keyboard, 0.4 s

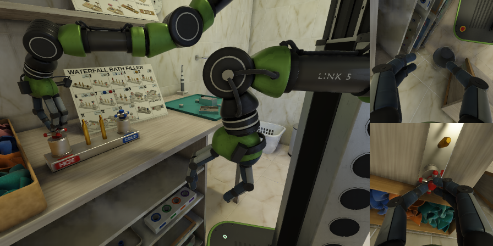R -392 186 482, 1 100 -1, 94 -1 -34, 9, tips 0 -15 145, 12 11 146, -12 11 146. L 49 262 296, -37 93 9, 90 38 -20, 60, tips 0 39 145, 12 -38 146, -12 -38 146. Base. Camera 314, -1 36 93, 100 2 0

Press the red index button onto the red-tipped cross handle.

R> z9 thumb 0 -7 1 index 0 7 1 middle 0 7 1
